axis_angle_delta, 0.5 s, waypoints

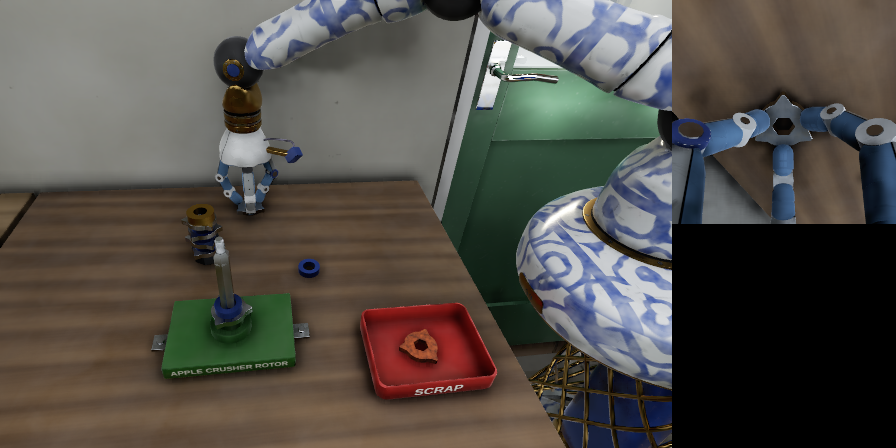R 603 -283 19, 1 0 -100, 82 57 1, 29, tips 0 -22 145, 21 11 145, -19 10 145. Base. Camera 562 390 478, -15 -78 -61, -99 14 6

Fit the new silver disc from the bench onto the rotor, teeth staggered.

position: 0.4 3.0 5.0; rotation: 0.00 0.00 1.00 7.8; gripper: 1.5; thumb: 0.0 0.5 -0.2; index: -0.8 -0.4 -0.3; middle: 0.9 -0.4 -0.4
base: 0.0 0.0 0.0
